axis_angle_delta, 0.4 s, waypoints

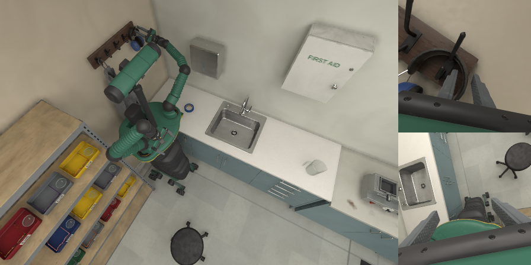R 322 -179 1650, 21 19 -96, -1 -98 -20, 110. L -426 583 1743, -94 -12 32, 0 93 37, 30. Base. Camera 729 -506 2669, -23 42 -88, 89 45 -2

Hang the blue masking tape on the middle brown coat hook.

right position: -0.1 0.1 0.0
left position: -0.2 0.0 0.0; rotation: 0.00 -0.19 0.98 0.1
base: 0.0 0.0 0.0
